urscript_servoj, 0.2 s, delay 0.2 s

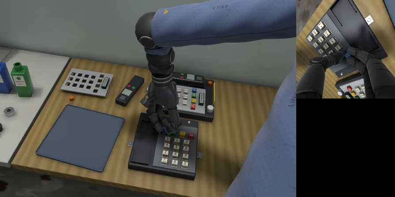R joints 118 22 -125 111 -71 23 117, 672 -130 67, -13 -19 -97, 57 79 -23, 8, tips 0 -16 177, 15 15 178, -15 15 178. Torso joints 577. Base. Camera 64 -184 806, 69 14 -71, 25 -97 6
servoj([2.0661, 0.3754, -2.1872, 1.9319, -1.2380, 0.3942, 2.0499])
rq_move(242)
set_thumb([0.000, -0.016, 0.177])
set_index([0.015, 0.015, 0.178])
set_middle([-0.015, 0.015, 0.178])
set_torso([0.577])
set_base([0.000, 0.000, 0.0000])

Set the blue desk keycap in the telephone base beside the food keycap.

servoj([2.0573, 0.4211, -2.1708, 1.9668, -1.2046, 0.3425, 2.1134])
rq_move(255)
set_thumb([0.000, -0.012, 0.176])
set_index([0.015, 0.012, 0.177])
set_middle([-0.015, 0.012, 0.177])
set_base([0.000, 0.000, 0.0005])
